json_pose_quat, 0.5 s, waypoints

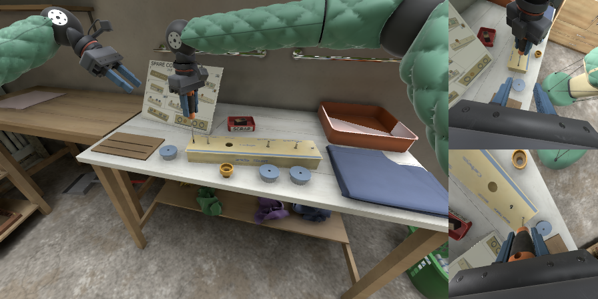R 711 168 186, 0 0 -100, -86 51 0, 33. L 695 337 272, 0 -71 -71, -100 1 0, 44. Base. Camera 148 12 440, 81 6 -59, 8 -100 0
{"right": {"position": [0.711, 0.168, 0.186], "rotation": [0.001, 0.497, -0.868, 0.000], "gripper": 0.033}, "left": {"position": [0.695, 0.337, 0.272], "rotation": [0.271, 0.650, -0.657, 0.271], "gripper": 0.044}, "base": [0.000, 0.000, 0.000]}

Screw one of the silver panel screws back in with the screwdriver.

{"right": {"position": [0.711, 0.172, 0.184], "rotation": [0.002, 0.001, -1.000, 0.001], "gripper": 0.000}, "left": {"position": [0.695, 0.337, 0.271], "rotation": [0.269, 0.651, -0.657, 0.269]}, "base": [0.000, 0.000, -0.001]}
